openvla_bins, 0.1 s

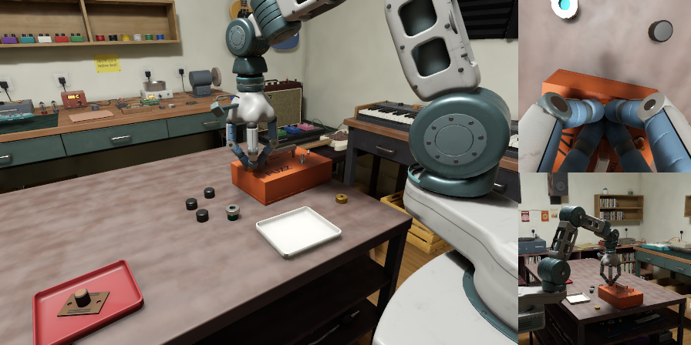R -14 -31 695, 2 91 41, -4 -41 91, 8, tips 0 -14 157, 13 0 157, 0 13 157, -14 0 158. Base. Camera 1222, -3 -91 -41

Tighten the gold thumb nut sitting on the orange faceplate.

128 128 128 129 170 147 23 128 128 128 128 128 128 128 128 128 128 128 128 128 128 128
